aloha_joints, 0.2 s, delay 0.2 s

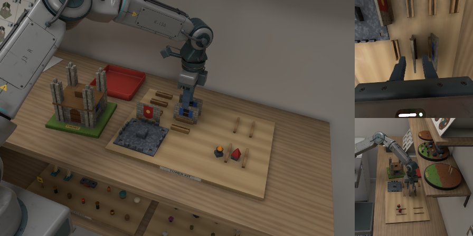R joints -4 56 -49 75 42 67 40, 631 -236 96, 0 0 -100, 100 4 0, 33. Torso joints 533. Camera -165 -442 685, 75 22 -63, 35 -93 9
[-0.071, 0.969, -0.848, 1.317, 0.731, 1.177, 0.701, 0.30, 0.533]

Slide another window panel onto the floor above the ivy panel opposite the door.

[-0.064, 0.992, -0.825, 1.339, 0.751, 1.125, 0.686, 0.30, 0.533]
